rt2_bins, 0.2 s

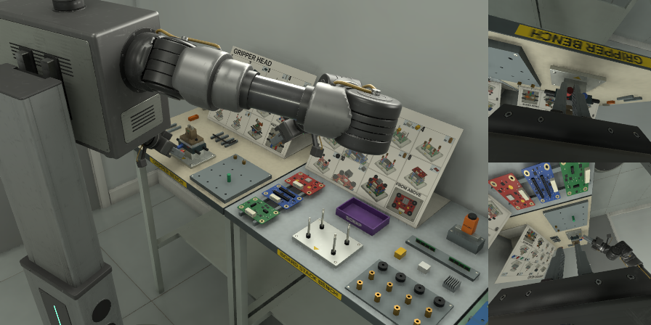R 400 -310 1107, 19 68 -71, -97 26 -1, 21. L 431 94 910, 69 -17 -71, 25 97 0, 11. Base. Camera -597 -877 1774, 69 47 -54, 56 -83 -1

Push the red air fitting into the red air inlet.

0 128 128 128 128 128 128 206 130 128 128 128 128 128 254 128 128 128
